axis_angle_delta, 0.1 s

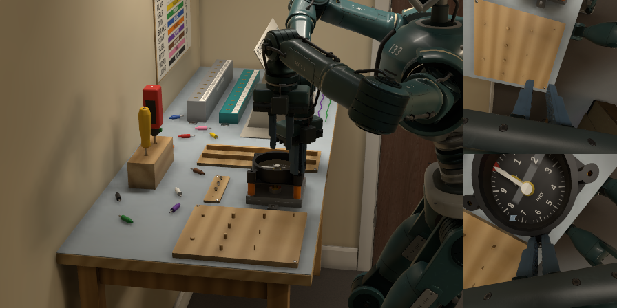R 328 104 85, 0 0 -100, -70 -71 -1, 8. L 348 281 218, 0 0 -100, -100 -1 0, 21. Base. Camera 181 1768 809, 17 -91 -38, -98 -18 -1

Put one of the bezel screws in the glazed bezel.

right position: 0.0 0.0 -0.1; rotation: -0.58 -0.80 0.15 0.1; gripper: 1.8
left position: 0.0 0.0 0.0
base: 0.0 0.0 0.0
